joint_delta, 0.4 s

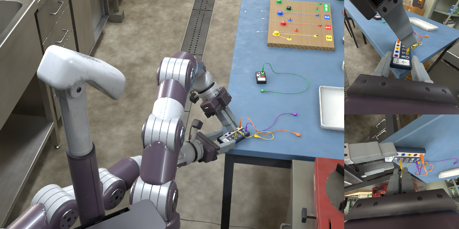R joints 41 45 4 80 140 -71 -52, 307 -579 61, -55 -34 -76, 52 -85 0, 9. L joints -69 80 19 16 136 14 41, 305 -552 17, 19 -95 -25, -98 -19 0, 49. Torso joints 611. Camera -773 171 1216, 68 -34 -65, -46 -89 -2

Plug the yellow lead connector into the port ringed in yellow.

R518507513509486530508501 L499513477533481490517490 T499
